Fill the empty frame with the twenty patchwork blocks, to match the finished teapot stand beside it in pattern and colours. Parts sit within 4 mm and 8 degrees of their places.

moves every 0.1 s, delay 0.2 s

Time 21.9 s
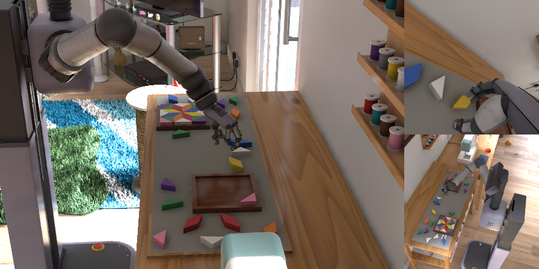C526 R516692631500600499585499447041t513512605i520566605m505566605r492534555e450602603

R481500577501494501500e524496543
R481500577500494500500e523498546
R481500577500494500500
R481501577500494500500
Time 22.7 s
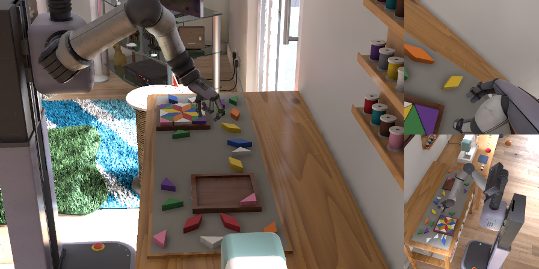C526 R504692678500600499591499458041t513512605i520566605m505566605r492534555e464599632

R481503577500494500500e506514557
R481503577500494500500e503516557
R480503577500494500500e499517557
R481503574501494500500e496518555
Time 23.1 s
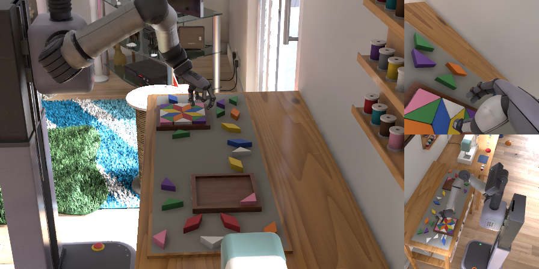C526 R499693702500600499593500464041t513512605i520566605m505566605r492534555e467602649

R482504568501494500500e493519551
R486505556501495500500e493518541
R489507542e496519529
R493505526e499515517
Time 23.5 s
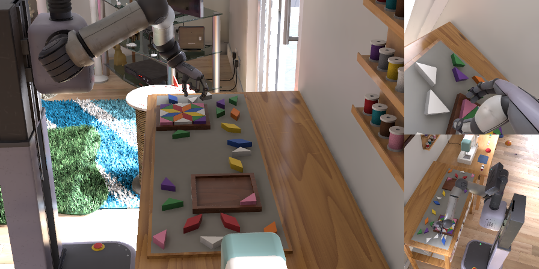C526 R493694724500600499595500470041t513512605i520566605m505566605r492534555e466608667

hold
hold
hold
hold
